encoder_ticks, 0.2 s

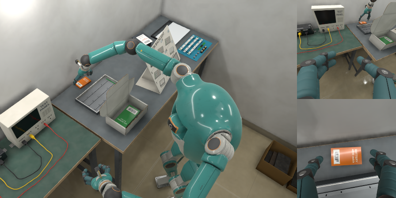R joints 97 75 -115 55 102 -53 149, 568 -624 58, 15 -33 -93, -83 -55 6, 117, tips 0 -68 145, 12 66 147, -12 66 147. L joints 66 53 -29 81 108 -66 41, 605 128 207, 22 -82 -53, -97 -26 0, 51, tips 0 35 146, 12 -34 146, -12 -34 146. Torso joints 453. Base. Camera 619 697 1386, -25 -60 -76, -95 29 9
3150,2898,745,2679,3204,1439,3741,117,0,-68,145,12,66,147,-12,66,147,2796,2655,1717,2969,3278,1297,2515,51,0,35,146,12,-34,146,-12,-34,146,453,0,0,2048

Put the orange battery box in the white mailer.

3108,2873,760,2643,3220,1459,3725,116,0,-65,146,12,64,147,-12,64,147,2796,2655,1717,2969,3278,1297,2514,52,0,34,145,12,-34,146,-12,-34,146,454,0,0,2048
